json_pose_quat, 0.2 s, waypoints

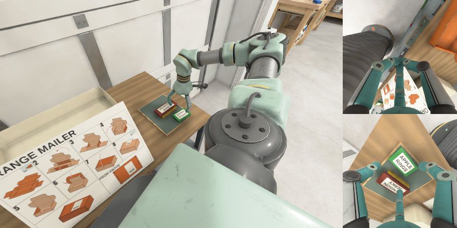R 329 -562 936, 0 0 -100, -3 100 0, 92, tips 0 -55 147, 47 27 147, -47 27 147. L 299 317 1105, 0 0 -100, 64 77 0, 0, tips 0 7 146, 7 -4 147, -6 -4 147. Base. Head -57 49. Camera 67 -66 1492, 36 -55 -75, -84 -55 0
{"right": {"position": [0.329, -0.562, 0.936], "rotation": [0.001, -0.016, 1.000, 0.001], "gripper": 0.092, "thumb": [0.000, -0.055, 0.147], "index": [0.047, 0.027, 0.147], "middle": [-0.047, 0.027, 0.147]}, "left": {"position": [0.299, 0.317, 1.105], "rotation": [0.001, -0.342, -0.940, -0.002], "gripper": 0.000, "thumb": [0.000, 0.007, 0.146], "index": [0.007, -0.004, 0.147], "middle": [-0.006, -0.004, 0.147]}, "base": [0.000, 0.000, 0.000], "head": [-0.988, 0.852]}

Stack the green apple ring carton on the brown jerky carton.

{"right": {"position": [0.313, -0.569, 0.940], "rotation": [0.000, 0.135, 0.991, 0.001], "index": [0.046, 0.027, 0.147]}, "left": {"position": [0.298, 0.318, 1.105], "rotation": [0.001, -0.342, -0.940, -0.001], "thumb": [0.000, 0.004, 0.144], "index": [0.001, -0.001, 0.144], "middle": [-0.001, -0.002, 0.145]}, "head": [-0.989, 0.849]}
